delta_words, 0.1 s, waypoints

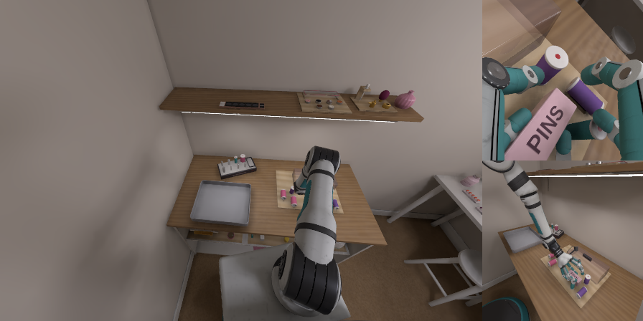R 551 951 577, 83 54 13, -2 26 -97, 69, tips 0 -43 146, 40 -13 147, 25 34 147, -24 35 147, -40 -14 147. Base. Camera 1823, 0 73 68, 100 0 0

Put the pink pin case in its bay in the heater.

R up 1 close 1t500499501i500500500m500500500r498497500l501503500 B500501500
